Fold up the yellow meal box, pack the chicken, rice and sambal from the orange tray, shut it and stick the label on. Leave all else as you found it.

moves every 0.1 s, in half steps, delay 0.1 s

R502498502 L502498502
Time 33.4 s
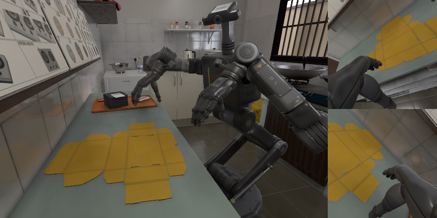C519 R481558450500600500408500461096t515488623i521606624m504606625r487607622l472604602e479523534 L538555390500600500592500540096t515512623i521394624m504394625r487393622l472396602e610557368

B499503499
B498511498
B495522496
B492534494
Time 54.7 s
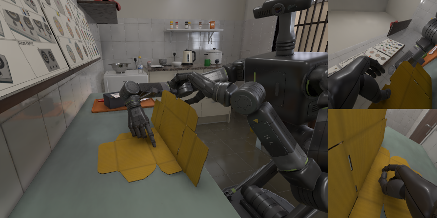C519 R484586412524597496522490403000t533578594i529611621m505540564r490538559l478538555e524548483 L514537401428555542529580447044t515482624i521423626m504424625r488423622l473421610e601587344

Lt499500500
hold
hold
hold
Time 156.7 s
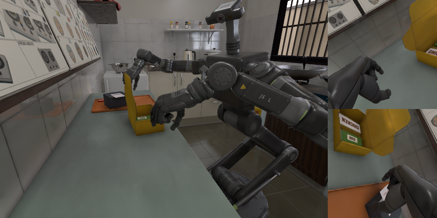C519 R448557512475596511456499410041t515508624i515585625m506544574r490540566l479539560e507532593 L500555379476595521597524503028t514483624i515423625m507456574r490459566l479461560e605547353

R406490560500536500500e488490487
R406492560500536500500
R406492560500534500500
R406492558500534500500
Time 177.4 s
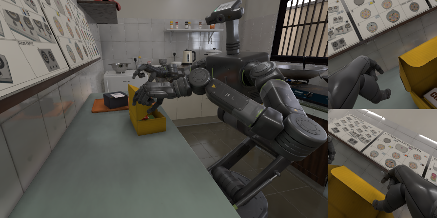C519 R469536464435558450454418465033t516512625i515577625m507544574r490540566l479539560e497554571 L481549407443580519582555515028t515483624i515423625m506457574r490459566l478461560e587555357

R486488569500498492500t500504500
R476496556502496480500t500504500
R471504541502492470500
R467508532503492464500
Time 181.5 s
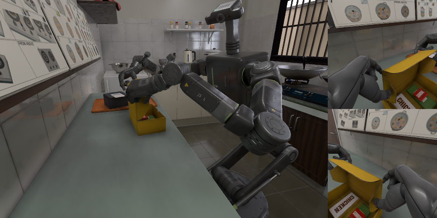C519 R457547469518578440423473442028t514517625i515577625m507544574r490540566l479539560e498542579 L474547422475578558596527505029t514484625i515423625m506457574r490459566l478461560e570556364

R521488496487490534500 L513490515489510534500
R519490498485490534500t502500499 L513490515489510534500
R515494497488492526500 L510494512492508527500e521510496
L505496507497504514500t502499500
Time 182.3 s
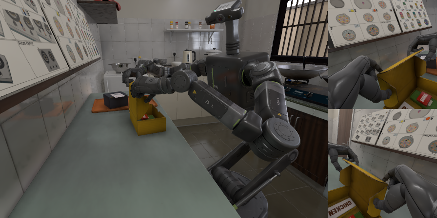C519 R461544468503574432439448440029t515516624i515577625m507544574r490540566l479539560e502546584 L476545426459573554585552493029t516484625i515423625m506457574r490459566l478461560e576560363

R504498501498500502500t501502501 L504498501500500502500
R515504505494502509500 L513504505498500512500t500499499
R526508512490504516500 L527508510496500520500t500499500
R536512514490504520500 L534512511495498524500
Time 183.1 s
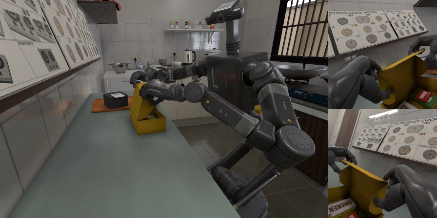C519 R469548471487565426449431448028t516518625i515577625m507544574r490540566l479539560e509552591 L484548428443565550571570492028t515482624i515422625m506457574r490459566l478461560e587566362

R532522511487500524500 L531524510497500526500
R531524510484500527500i499499500 L529526510494500529500
R529526510484498529500 L527528508494502531500t500501500
R525530509484498529500 L525528509494502531500
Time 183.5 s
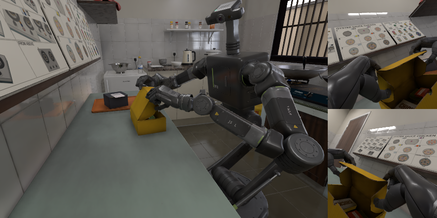C519 R474553473476554419462418456029t515517625i515577625m507544574r490540566l479539560e518563594 L489553430431554548557582489028t515482625i515422625m506457574r490459566l478461560e597574365

R523528509484498527500i500499500 L523528507494502529500i499502500
R513518507490500516500 L515518505498502520500
R505506503i501500500 Lt501500500i500503500
Rt501500499 L500498500500500500500
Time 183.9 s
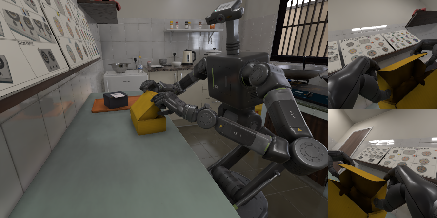C519 R478557474469543415476410463029t515517625i514577625m507544574r490540566l479539560e528574593 L493557431423543547541590486029t514484625i514422626m506457574r490459566l478461560e605578368

Rt500500499
hold
hold
R502498500502498500500
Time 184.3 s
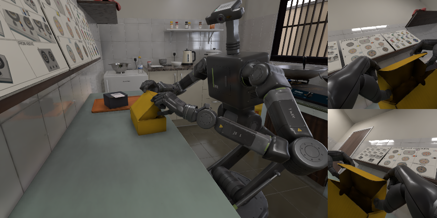C519 R478557474469543415476410463029t515516624i515577625m507544574r490540566l479539560e528574593 L492557431423543547542590486029t515484625i515423626m506457574r490459566l478461560e605578368

R502492502514494501500 Lt501499500
R501488504528492502500 Li501503499
R501486506532492503500t501501501i500499500
R500490508528492502500
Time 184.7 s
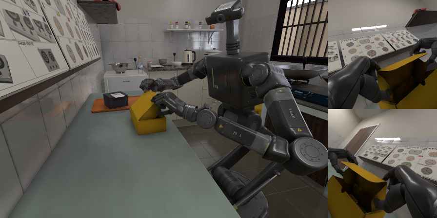C519 R478556475472553420478416451029t515516624i515577625m507544574r490540566l479539560e522564597 L492557431423543547542590486029t515484625i515423625m506457574r490459566l479461560e605578368

R500490508524492501500
R501490506523494499500 Lt500499499
R501488504523496497500e481416504 Li500502500
R503488505522498492500 Lt500498499
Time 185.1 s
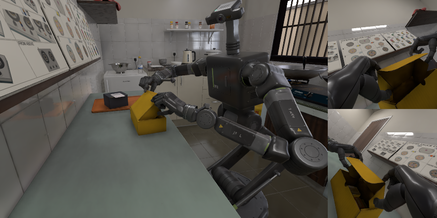C519 R478555477476567429481425436028t515517625i515577625m507544574r490540566l479539560e515542600 L492557431423543547542590486028t515484624i515424625m506457574r490459566l478461560e605578368

R505488503520502482500
R506488501520508473500
R508488500519510469500 Lt500499500
R508486500519510467500 Lt500499501
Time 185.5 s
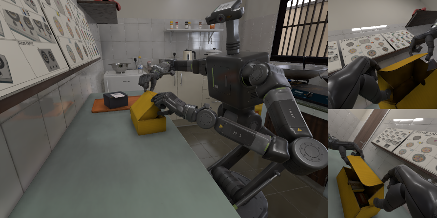C519 R478554478484579440469439427028t515517625i515577625m507544574r490540566l479539560e513530600 L492557431423543547542590486028t515483624i515424625m506457574r490459566l479461560e605578368

R506486499519510467500 Li500502501
R505486497519512467500
R505486497519514469500
R503486496521514470500
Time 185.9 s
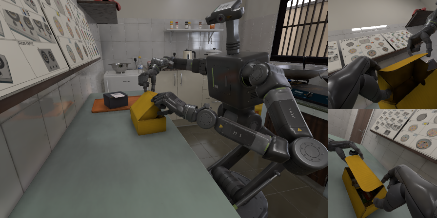C519 R480552478500588452450459424028t515517625i515577625m507544574r490540566l479539560e509526596 L492557431423543547542590486028t515483625i515424626m506457574r490459566l479461560e605578368

R503488496522514472500
R501486496522514472500
R501486496522514472500 Li500501499
R501488496522514472500 Lt500500499
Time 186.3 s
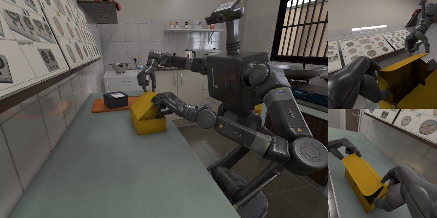C519 R481550477515593465436482425028t515517625i515577625m507544574r490540566l479539560e504521590 L492557431423543547542590486027t515483625i515424626m506457574r490459566l478461560e605578368

R501488494523516470500
R502488490522514474500
R511490476513510488500
R523492458503506505500 L502498500500500498500t500500501
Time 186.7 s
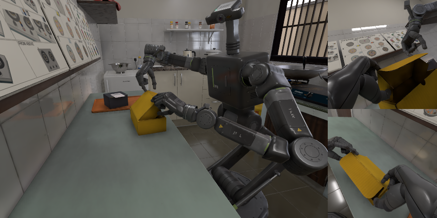C519 R481548476530592477428506431028t515517625i515577625m507544574r490540566l479539560e499515582 L492557431423543547542590486028t515483624i515423625m506457574r490459566l479461560e605578368

R530494443496506518500 L501494496502494488500
R533496437493504523500 L498490491503488474500
R529502449488500526500e488488471 L496488489505486466500
R524508464484496529500 L496490489505486466500i499500500
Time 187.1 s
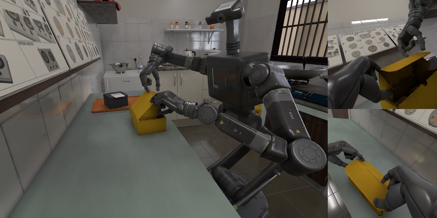C519 R487547464518595474425496434028t515517625i515577625m507544574r490540566l479539560e495512573 L492557429427552544553584490028t515483625i515424625m506457574r490459566l478461560e604580370

R519514477479494530500 L496492491505486466500i500499500
R516516483480492529500 L497494493505486466500
R510512490486494518500 L497496493505484464500
R505504497 L497500493503484466500
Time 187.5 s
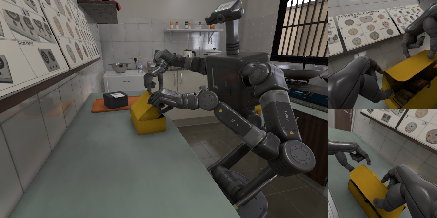C519 R489550459500592462432472433028t515517625i515577625m507544574r490540566l479539560e494515572 L491556427437567540573569500028t515483625i515424625m506457574r490459566l479461560e597581371

L497502493503486466500
Rt499500500 L497502493505486466500
L499502496505486466500
L498504498503486464500
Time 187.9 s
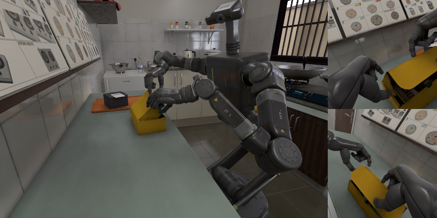C519 R489550459500592461432471433028t515517625i515577625m507544574r490540566l479539560e494516572 L491558425451579536587549511028t515483625i515423625m506457574r490459566l479461560e587579371

L498506498503486464500
L498508500505486466500
L500512502505486466500
L499514506503486466500
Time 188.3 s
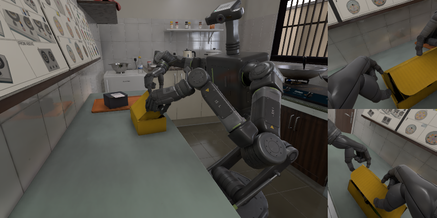C519 R489550459500592461432471433028t515517625i515577625m507544574r490540566l479539560e494516572 L491560425468588535594526521028t515483625i515423625m506457574r490459566l479461560e576575371

L499516506503486466500
L499516506504486468500
L499516506502490478500
L501516504500496490500
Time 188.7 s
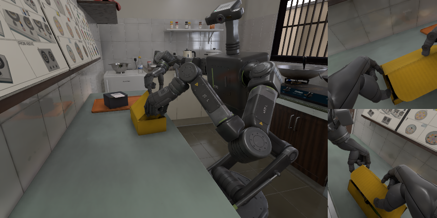C519 R489550459500592461432471433028t515517625i515577625m507544574r490540566l479539560e494516572 L491564426486592536595503531028t515483625i515423625m506457574r490459566l479461560e566572374

L502516502
L502516502
hold
hold
